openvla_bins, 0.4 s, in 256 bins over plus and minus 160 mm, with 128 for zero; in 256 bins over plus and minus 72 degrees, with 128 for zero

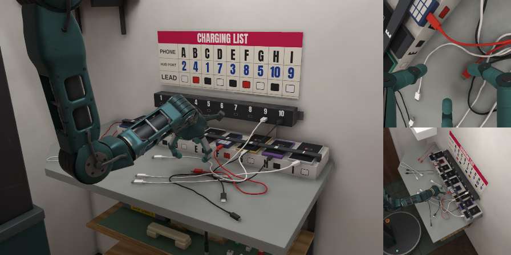R 6 72 1092, 8 71 70, -25 70 -67, 74, tips 0 -45 152, 40 23 153, -40 23 152. Base. Camera 491, -3 -94 -33

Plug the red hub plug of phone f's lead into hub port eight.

129 150 136 128 128 128 128 128 128 128 128 128 128 128 128 128 128 128 128
